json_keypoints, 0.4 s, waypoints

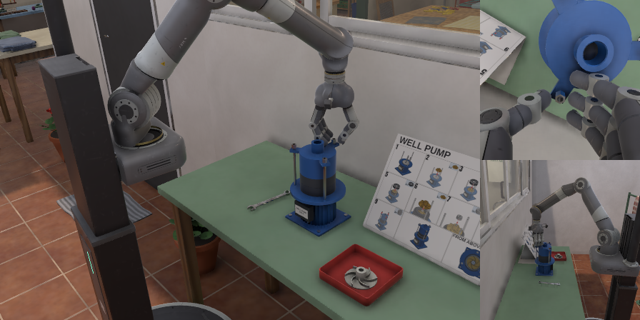R 585 -223 263, 0 0 -100, -56 83 0, 22, tips 0 -24 176, 30 21 178, 0 21 178, -30 21 178. Camera -330 -1245 891, 44 78 -45, 85 -53 -8
{"arm": {"points": [585.5, -223.1, 383.4, 596.8, -240.4, 263.4, 573.6, -205.9, 263.4], "thumb": [0.0, -23.8, 175.6], "index": [30.3, 21.1, 178.0], "middle": [0.0, 21.2, 178.3], "ring": [-30.3, 21.0, 178.0]}}

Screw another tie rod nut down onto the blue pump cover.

{"arm": {"points": [585.6, -222.9, 383.6, 592.3, -234.5, 263.6, 578.3, -211.4, 263.6], "thumb": [0.0, -17.1, 175.6], "index": [30.3, 12.9, 178.1], "middle": [0.0, 12.2, 178.4], "ring": [-30.3, 12.8, 178.1]}}
